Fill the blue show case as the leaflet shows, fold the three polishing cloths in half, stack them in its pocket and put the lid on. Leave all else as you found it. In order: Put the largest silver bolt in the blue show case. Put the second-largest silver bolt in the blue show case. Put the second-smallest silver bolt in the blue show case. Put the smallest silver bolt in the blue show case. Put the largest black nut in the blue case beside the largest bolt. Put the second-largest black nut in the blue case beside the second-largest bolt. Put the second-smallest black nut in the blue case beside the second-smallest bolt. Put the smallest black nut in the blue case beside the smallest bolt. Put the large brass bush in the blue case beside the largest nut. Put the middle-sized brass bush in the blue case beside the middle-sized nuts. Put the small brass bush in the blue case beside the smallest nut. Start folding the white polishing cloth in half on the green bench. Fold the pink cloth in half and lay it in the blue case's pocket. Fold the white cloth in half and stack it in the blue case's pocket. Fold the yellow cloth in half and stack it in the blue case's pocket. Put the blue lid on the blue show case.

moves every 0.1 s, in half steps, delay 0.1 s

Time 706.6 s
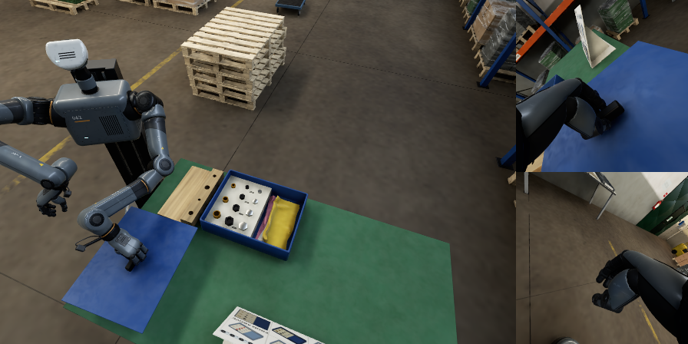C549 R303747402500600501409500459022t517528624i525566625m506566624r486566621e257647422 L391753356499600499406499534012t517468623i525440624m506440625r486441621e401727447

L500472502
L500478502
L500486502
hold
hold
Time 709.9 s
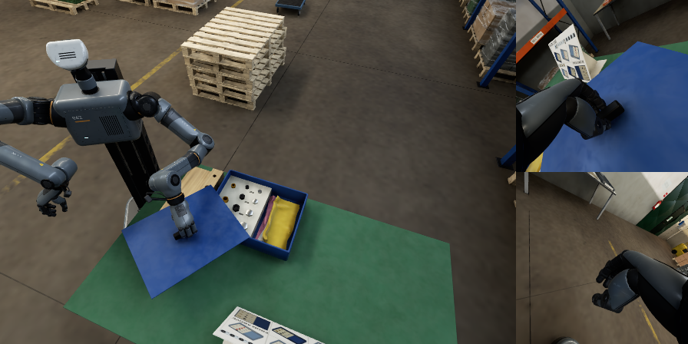C549 R303747402500600501409500459022t517528624i525566625m506566624r486566621e257647422 L435747383499600499448501585012t517468623i525440624m506440625r486441621e439731487

L558494538500524500500
L558494536500524502500
L558492536500524500500
L558494536500524500500
L558494538500524500500
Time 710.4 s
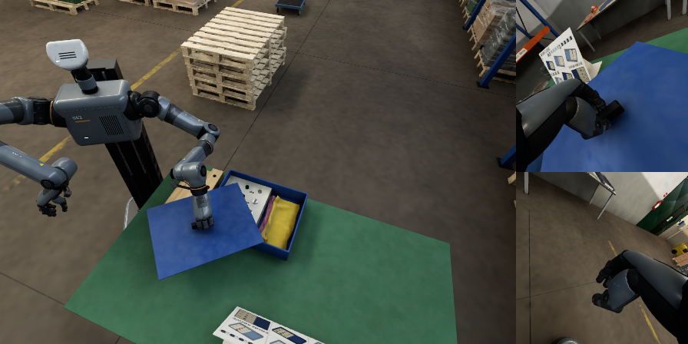C549 R303747402500600501409500459022t517528624i525566625m506566624r486566621e257647422 L451747393499600499470501595012t517468623i525440624m506440625r486441621e445727502

L558494538500524500500
L556494536500524500500
L556494536500524500500
L558494536500524500500
L558492536500526500500
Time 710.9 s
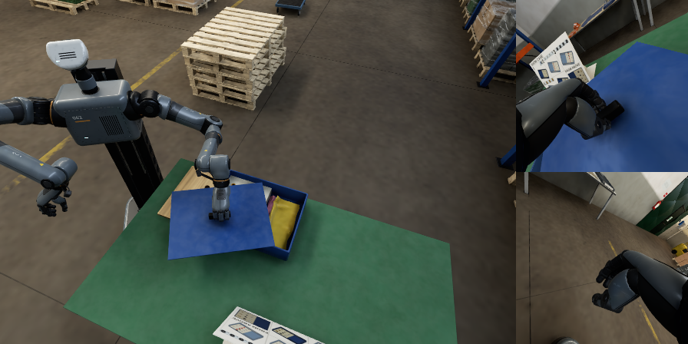C549 R303747402500600501409500459022t517528624i525566625m506566624r486566621e257647422 L468746403498600499493501600012t517468623i525440624m506440625r486441621e448723511

L556492538500526500500
L556492536500524500500t504463481m500514492
L556494536500524498500
L554494534500524498500
L552496534500522500500
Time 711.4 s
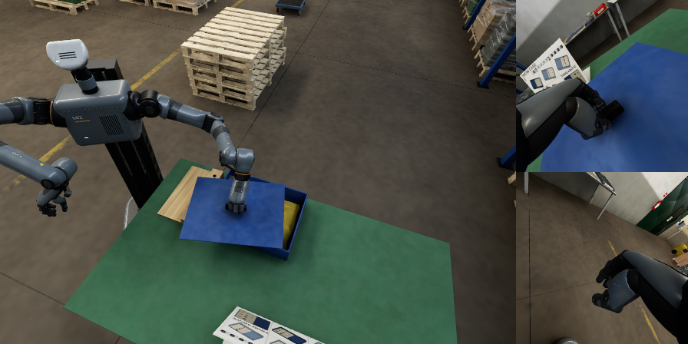C549 R303747402500600501409500459022t517528624i525566625m506566624r486566621e257647422 L484746413498600499517502598012t517468623i525440624m506441624r486441621e450719513

L548498532500518500500
L544502528500516500500
L540504526500514500500
L536506522500512498500
L530508518502510498500
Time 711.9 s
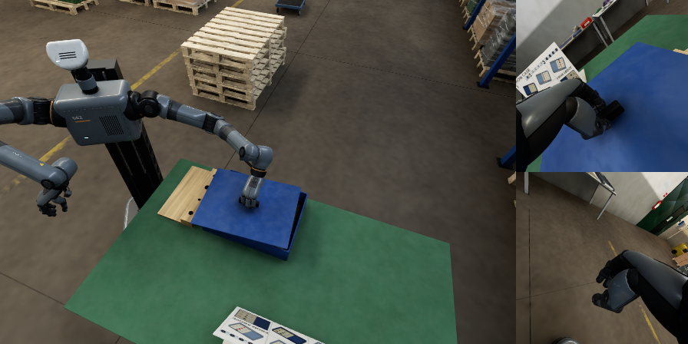C549 R303747402500600501409500459022t517528624i525566625m506566624r486566621e257647422 L497748420497600498533503594012t517468623i525440624m506441624r486441621e451715509

L526508516502508500500
L522504514500506500500
L516502512500504498500
L512500510500502498500
L508498506500502500500
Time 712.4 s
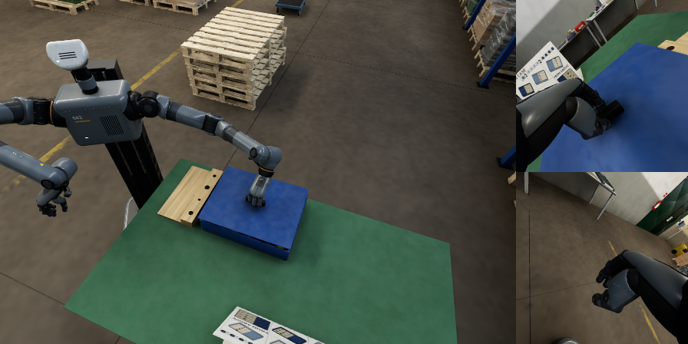C549 R303747402500600501409500459022t517528624i525566625m506566624r486566621e257647422 L503751424498600499539502592012t517468623i525440624m506441624r486441621e452713504

L504496504500502500500
hold
hold
hold
hold
hold
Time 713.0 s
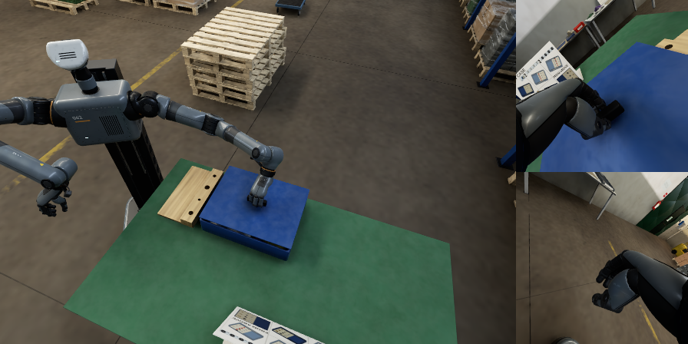C549 R303747402500600501409500459022t517528624i525566625m506566624r486566621e257647422 L504751425497600499540502592012t517468623i525440624m506441624r486441621e452713503

L498494500
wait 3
L496496500
L496500498500502500500
L496502498
L496502500
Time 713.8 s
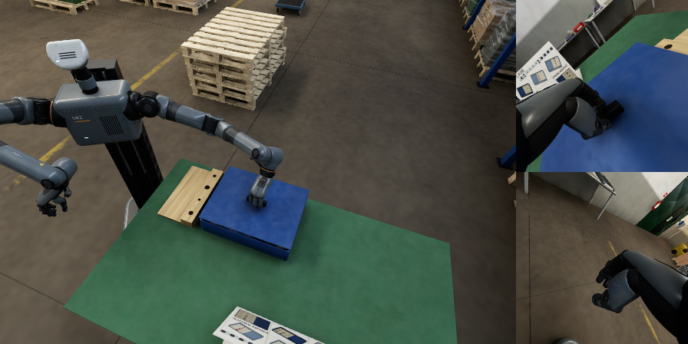C549 R303747402500600501409500459022t517528624i525566625m506566624r486566621e257647422 L504752424497600499541502591012t517468623i525440624m506441624r486441621e452713503

L498502502
L498502502
L498500500
L498500500
L498500500t503463482m500515492r500504499
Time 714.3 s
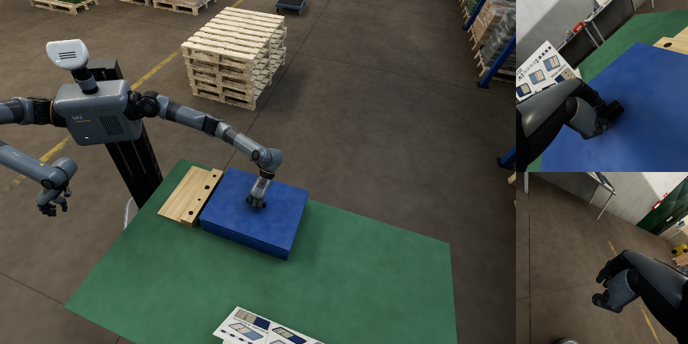C549 R303747402500600501409500459022t517528624i525566625m506566624r486566621e257647422 L504754424497600499541502591012t517468623i525440624m506441624r486441621e451714503

L498500500
L500500502
L500498502
L498498500
L498500500
L498502500
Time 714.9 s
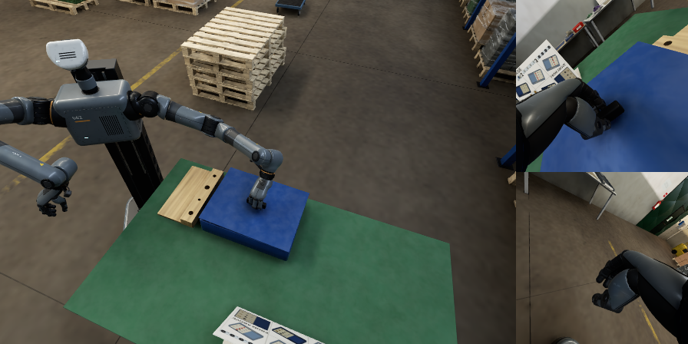C549 R303747403500600500409500459022t517528624i525566625m506566624r486566621e257647422 L504755424497600499541502591012t517468623i525440624m506441624r486441621e451714503

L498504500
L500496500
hold
L500496500
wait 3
L498494502
hold
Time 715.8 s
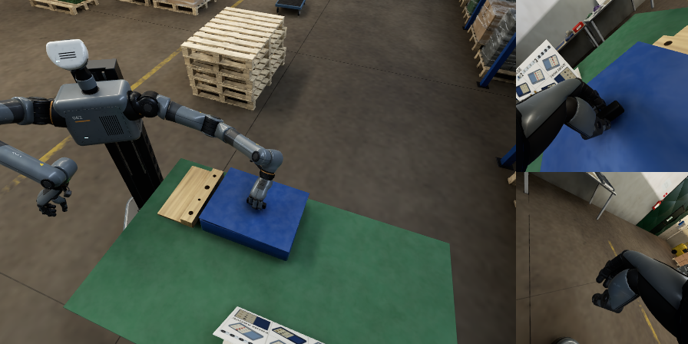C549 R303747402500600501409500459022t517528624i525566625m506566624r486566621e257647422 L504755424497600499541502591012t517468623i525440624m506440624r486441621e451714502

L498492500
L498490500
hold
hold
L500492502
hold
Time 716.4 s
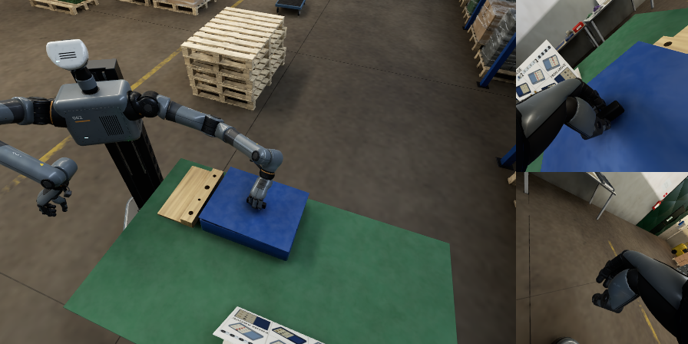C549 R303747402500600501409500459022t517528624i525566625m506566624r486566621e257647422 L504755424497600499541502591012t517468623i525440624m506440624r486441621e451714503

hold
L498494500
hold
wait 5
L498494500500498500500
hold
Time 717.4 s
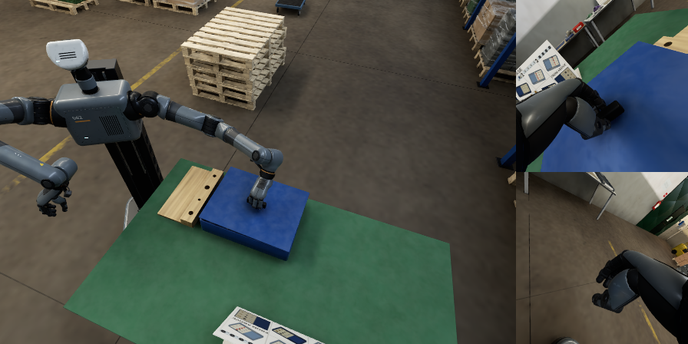C549 R303747402500600501409500459022t517528624i525566625m506566624r486566621e257647422 L504754424497600499541502591012t517468623i525440624m506440624r486441621e451714503

L498494502t505463482r500506498
hold
L498494500498498500500
L498494500
hold
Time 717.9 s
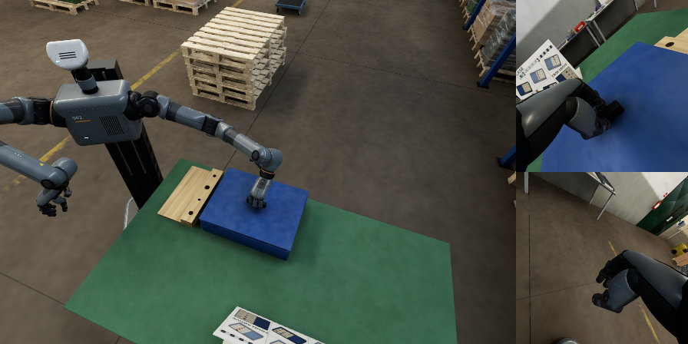C549 R303747402500600501409500459022t517528624i525566625m506566624r486566621e257647422 L504754424497600498539503592012t517468623i525440624m506441624r486441621e451714503

hold
hold
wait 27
L498496502
L498498502
L500498500
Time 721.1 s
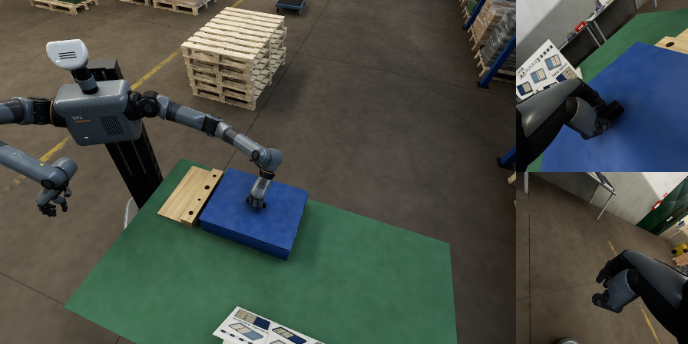C549 R303747402500600501409500459022t517528624i525566625m506566624r486566621e257647422 L504755424497600498539503592012t517468623i525440624m506441624r486441621e451714503

L500498500
hold
hold
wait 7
L498496502500502500500
hold
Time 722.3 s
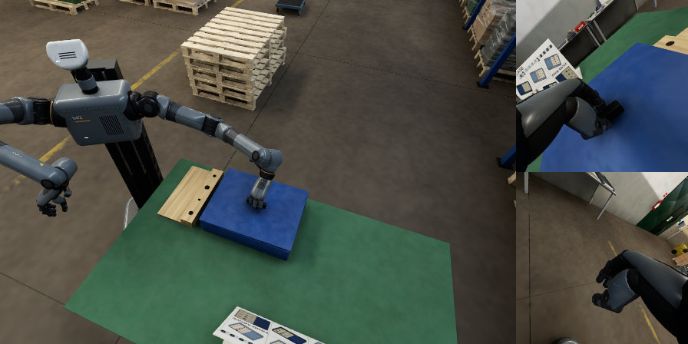C549 R303747402500600501409500459022t517528624i525566625m506566624r486566621e257647422 L504755424497600498539503592012t517468623i525440624m506441624r486441621e451714503

Lt503463482
hold
hold
L498496500500502500500
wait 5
L500496500500502500500
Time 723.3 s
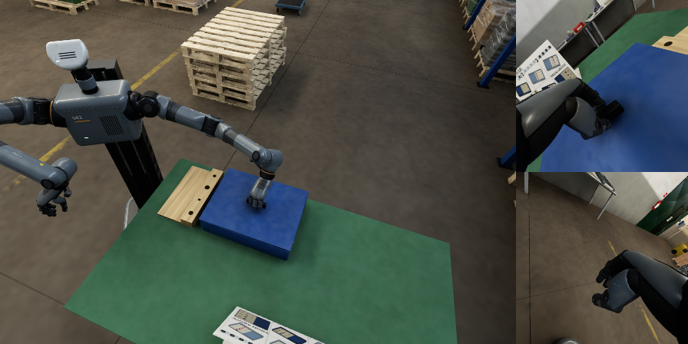C549 R303747402500600501409500459022t517528624i525566625m506566624r486566621e257647422 L504755424497600499541503591012t517468623i525440624m506441624r486442621e451714503

hold
hold
L498496502
hold
hold
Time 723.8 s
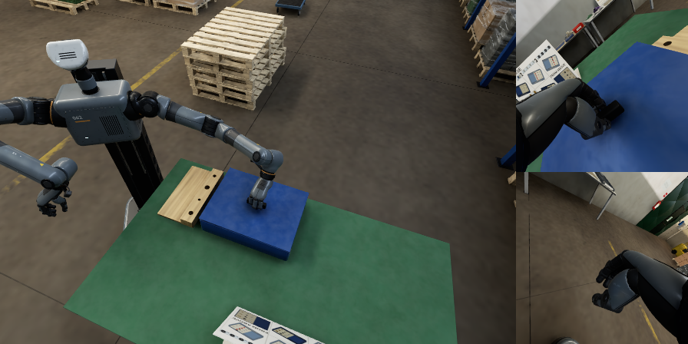C549 R303747402500600501409500459022t517528624i525566625m506566624r486566621e257647422 L504756424496600499541503591012t517468623i525440624m506441624r486441621e451714502

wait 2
L498498500
hold
L498498502
L500498502
L498500500
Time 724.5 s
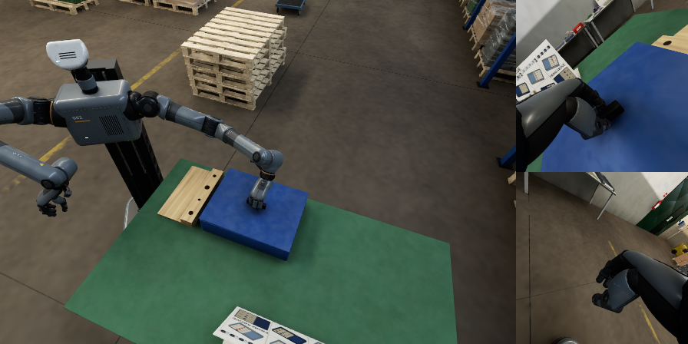C549 R303747402500600501409500459022t517528624i525566625m506566624r486566621e257647422 L504756424497600499541503591012t517468623i525440624m506441624r486441621e451714502

L498500500
hold
L500500502
L500502502
L500504502
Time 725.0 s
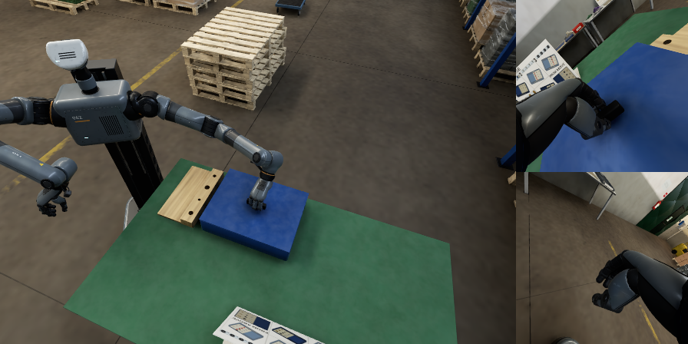C549 R303747402500600501409500459022t517528624i525566625m506566624r486566621e257647422 L504757424497600498541503591012t517468623i525440624m506441624r486441621e451715502

L500506502
L500508502
L500510502
hold
L500514502
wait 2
L500516502
L500518502
L500522502
hold
